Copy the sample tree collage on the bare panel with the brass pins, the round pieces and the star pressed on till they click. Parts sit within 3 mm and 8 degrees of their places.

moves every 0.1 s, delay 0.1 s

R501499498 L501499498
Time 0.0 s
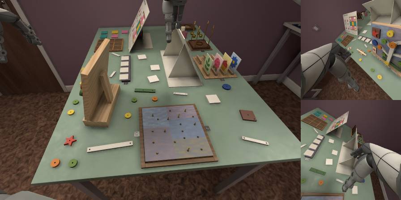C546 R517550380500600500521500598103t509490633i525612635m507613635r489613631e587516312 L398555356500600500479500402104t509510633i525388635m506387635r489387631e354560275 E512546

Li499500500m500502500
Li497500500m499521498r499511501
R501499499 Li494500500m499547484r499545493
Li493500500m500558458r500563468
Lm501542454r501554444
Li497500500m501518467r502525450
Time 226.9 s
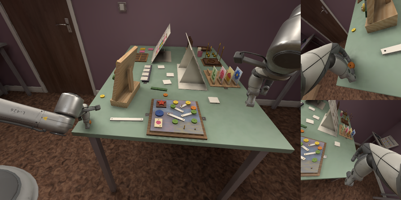C538 R581572343500600500554500584024t515523622i517579624m506547580r489543571e620491258 L424632372500600500538500407011t517467622i518426623m506453580r489456571e369536305 E523537

Lt500498499i500502500r500500499
Lt500496499i501504499m500500497r500500497
Lt500496499
Lt500496499m500500496r500500497
Lt500497499i500504500m500500497r500500497
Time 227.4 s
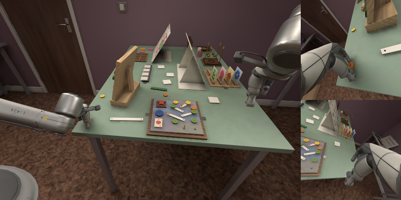C538 R581572343500600500554500584024t515523622i517579624m506547580r489543571e620491258 L424632372500600500538500407010t517466622i518427622m506453576r489456568e369536305 E523537

Lt500497499m500500497r500500497
Lt500497499m500500497r500500497
L501498497
L502491497m501500497r500499497
L506481499
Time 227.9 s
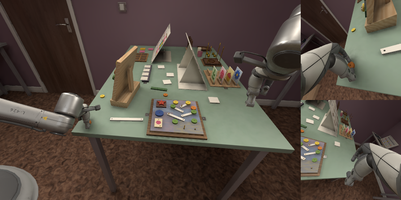C538 R581572343500600500554500584024t515523622i517579624m506547580r489543571e620491258 L424631371500600500538500407010t517466622i518427623m507453572r489456564e369535304 E523537

L513473500t500496499i501505498m500499497
L525470501t500496499r500499499
L537473502e514500522
L547479504500499500500
L551485505
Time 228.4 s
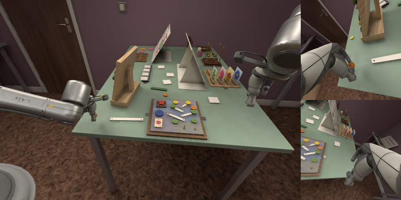C538 R581572343501600500554500584024t515523622i517579624m506547580r489543571e620491258 L438619373500600500538500408010t517466622i518427623m507452569r489454562e374534311 E523537

L553491504
L553494503
L553495503500499500500e542509542
L554496503e545508540
L554498504e548509537
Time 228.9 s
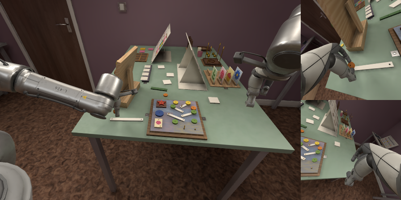C538 R581572342501600500554500584024t515523622i517579624m506547580r489543571e620491258 L466616375500600500540500408010t517466622i518427623m507452569r489454562e392539332 E523537

L554499504t500496499e548510533
L554498504500499500500t500496499e549508530
L553499503t500496499e553509527
L553499503501499500500t500496499e551507523
L553499503t499496499
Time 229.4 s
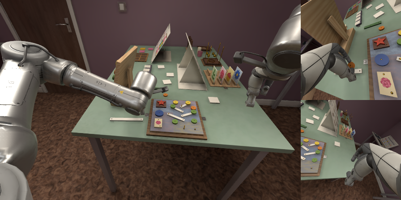C538 R581573342501600500554500584024t515523622i517579624m506547580r489543571e620491257 L496616378500600500541500409010t517466622i518427623m507452569r489454562e418543347 E523537

L553500504t499496499
L553499504t499496499
L548502503500499500500t499496499
L541504502t499496499e542508506
L531506502t499496499e533506503
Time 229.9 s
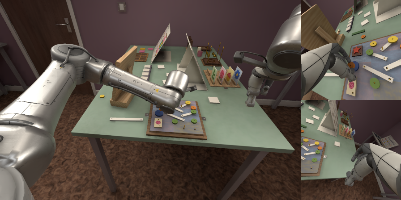C538 R581573342500600500554500584024t515523622i517579624m506547580r489543571e619492257 L521618380499600499542500409010t517466622i518427623m507452569r489454562e443548353 E523537

L519508501501500499500t499496499
L508508500t499496499
L502504499t499496499
L500502499t499496499
Lt499496499
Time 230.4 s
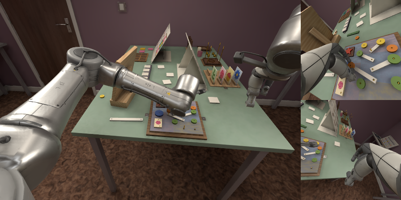C538 R581572342500600500554500584024t515523622i517579624m506547580r489543571e620491257 L525620381500600500542500409010t517466622i518428623m507452569r489454562e448549353 E523537

Lt499496499
Lt499496499
Lt499496499
Lt499496499
Lt499496499
Lt499496499
Lt499496499
Lt499496499
L499499499t499496499
L498499499t499496499
Lt499496499
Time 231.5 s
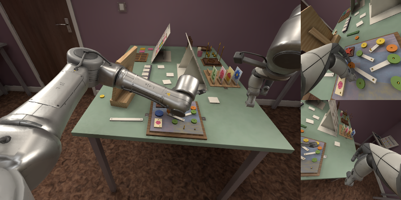C538 R581572342500600500554500584024t515523622i517579624m506547580r489543571e619491257 L524620381500600500542500409011t517467622i518428623m507452569r489454562e448549353 E523537

Lt499496499
Lt499496499
Lt499496499
L500500500t499496499
L500503500t499495499
L500506500t499495499
L499505499t499495499
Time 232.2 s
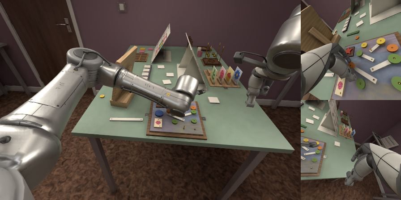C538 R581572342500600500554500584024t515523622i517579624m506547580r489543571e619491257 L524622381500600500542500409010t517466622i518428623m507452569r489454562e448550353 E523537

L499504499t499496498
L498503499t499496498
L498503500t499496498
L499504500t499496499
L500505499t499497499i500503499
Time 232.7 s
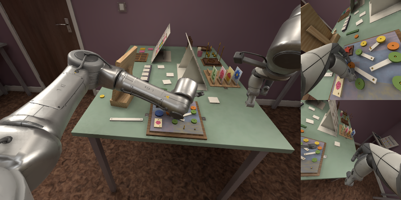C538 R581572342500600500554500584024t515523622i517579624m506547580r489543571e620491257 L524624381500600500542500409010t517466622i518428623m507452569r489454562e448552353 E523537

Lt500499500i500501500
Lt500501500i500499500
hold
Lt500501500i500499500
Lt500501500i500499500
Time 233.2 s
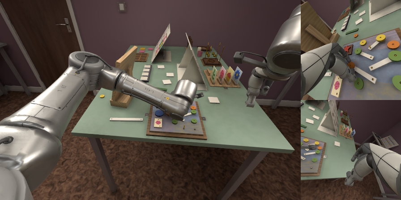C538 R581572342500600500554500584024t515523622i517579624m506547580r489543571e620491257 L524625381500600500542500409013t517468622i518426623m507452569r489454562e448553353 E523537

Lt500503500i500497500
Lt499504500i499496500
Lt499506500m500501504r500501503
Li499499500m500500506r500501506
Li500501500m500500507r500502507
Lm500500506r500501505
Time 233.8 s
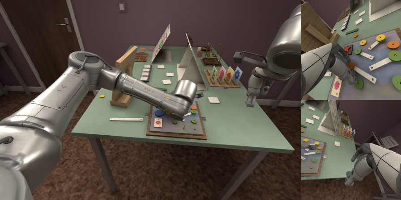C538 R581572342500600500554500584024t515523622i517579624m506547580r489543571e619491257 L524625381500600500542500409021t516474622i517422623m507452575r490456567e448553353 E523537

L499498499m500501504r500501503
L499496499i500500501m500501503r500500502
L500494499
L500492499m500500501
L500491500t500499500i500502500
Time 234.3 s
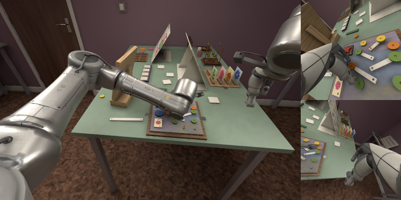C538 R581572342500600500554500584024t515523622i517579624m506547580r489543571e620491257 L524623381500600500542500409020t516475622i517423624m507453580r489457571e448552353 E523537

L498493500t501495500i501505500
L497497501i501505500
L497499500t501495500i501505500
Lt500496500i500505500
L499500499t501496500i500505500
